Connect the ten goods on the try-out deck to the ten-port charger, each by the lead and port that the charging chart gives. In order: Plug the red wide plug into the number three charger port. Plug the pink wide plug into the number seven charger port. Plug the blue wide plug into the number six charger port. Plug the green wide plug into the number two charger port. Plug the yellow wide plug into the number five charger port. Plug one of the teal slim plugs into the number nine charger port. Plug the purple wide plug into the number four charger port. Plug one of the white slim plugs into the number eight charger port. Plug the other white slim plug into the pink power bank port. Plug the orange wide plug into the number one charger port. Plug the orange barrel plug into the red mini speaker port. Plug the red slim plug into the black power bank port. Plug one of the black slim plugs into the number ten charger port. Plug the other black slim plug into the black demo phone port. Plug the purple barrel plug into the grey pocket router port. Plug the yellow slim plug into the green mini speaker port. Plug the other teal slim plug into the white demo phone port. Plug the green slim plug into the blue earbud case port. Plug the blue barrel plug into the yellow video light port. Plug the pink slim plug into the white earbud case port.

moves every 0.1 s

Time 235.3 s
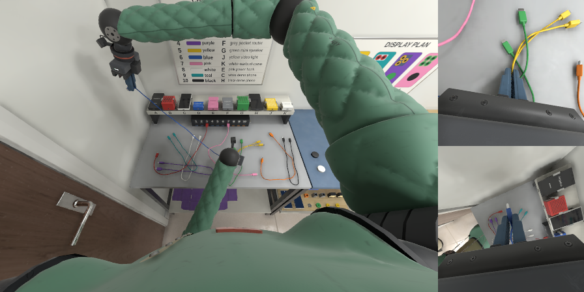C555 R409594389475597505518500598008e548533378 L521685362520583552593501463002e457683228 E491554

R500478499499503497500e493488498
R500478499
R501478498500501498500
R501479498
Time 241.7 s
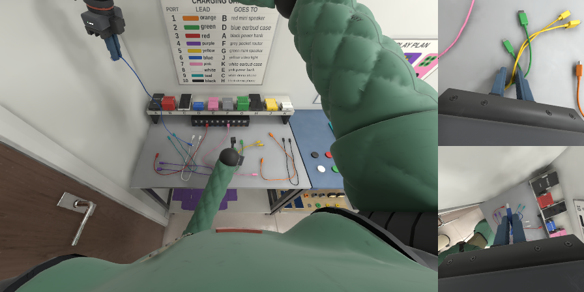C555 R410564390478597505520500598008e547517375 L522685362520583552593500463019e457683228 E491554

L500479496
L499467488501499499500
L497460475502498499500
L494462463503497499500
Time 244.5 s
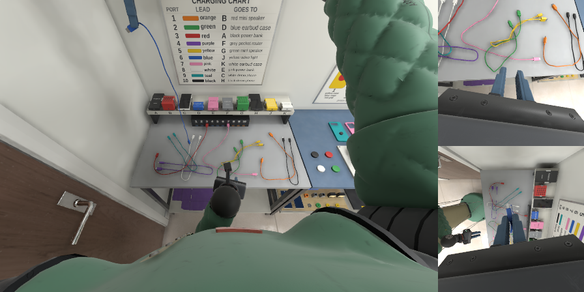C555 R438541387486599496472500596008e567509374 L514654317517574565597499475019e449680191 E491554

R534498496502469494500e517508501
R545499495503470494500e529508499
R556499494503470495500e541510497
R562498494503472496500e549510494
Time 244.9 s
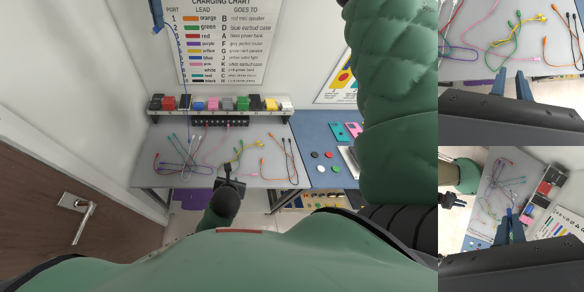C555 R459541386495600497433499574008e581512373 L514654317517574565597499475019e449680191 E491554

R565499495503474496500e552510491
R564499496503479497500e552512489
R560500496502483497500e551512487
R554499495501490498500e548507484
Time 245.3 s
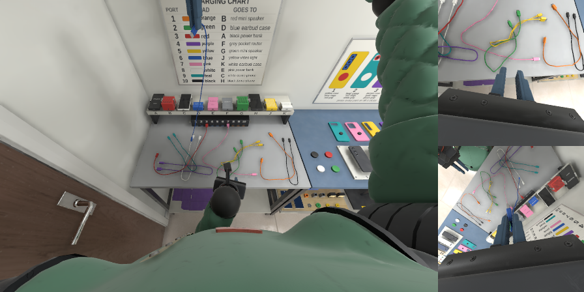C555 R485541385499600500414499551008e603516368 L513654317517574565597500475019e448680191 E491554

R549498495500495499500e547493478
R539498496e539491479
R535498496e533499483
R529500496e526508488
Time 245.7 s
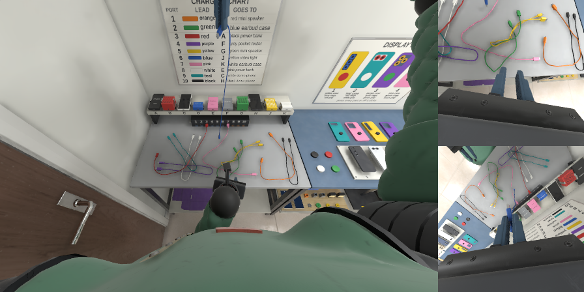C555 R502541384499600500413499549008e620514360 L513654317517574565597500475019e447680191 E491554

R527499498e524507488
R523499498
R517498498
R508498498
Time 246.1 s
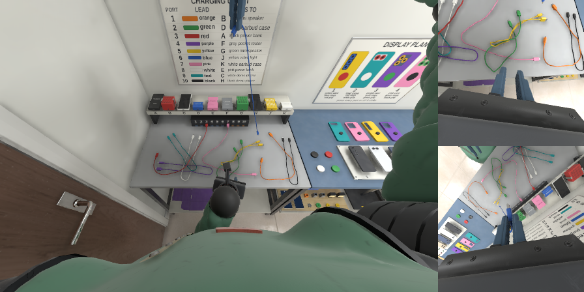C555 R511541384499600499413499549008e629516355 L513654317517574565597500475019e447680191 E491554

R501498498
hold
hold
hold
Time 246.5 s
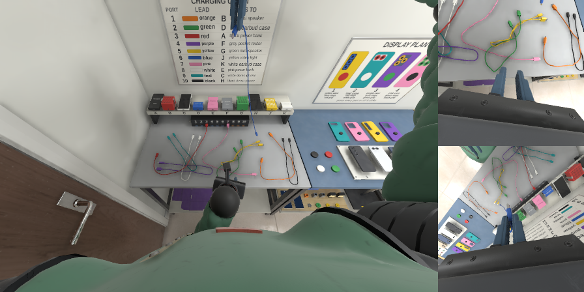C555 R512541384499600499413500549008e630516355 L513654317517574565597500475019e447680191 E491554

hold
hold
R498498498
hold
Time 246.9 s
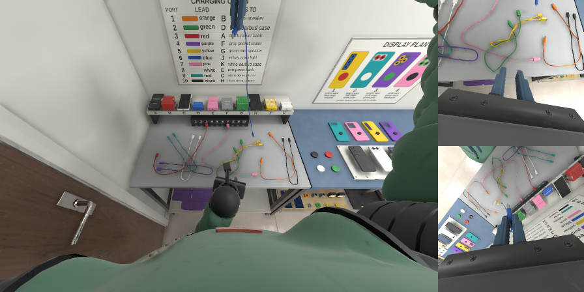C555 R511541384499600499413500549008e629516355 L513654317517574565597500475019e447680191 E491554

hold
hold
hold
hold
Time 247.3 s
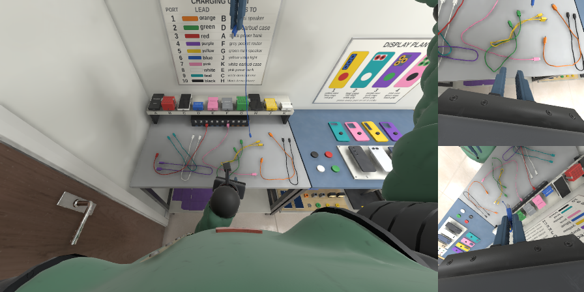C555 R511541384499600499413500549008e629516355 L513654317517574565597500475019e447680191 E491554

hold
hold
hold
hold
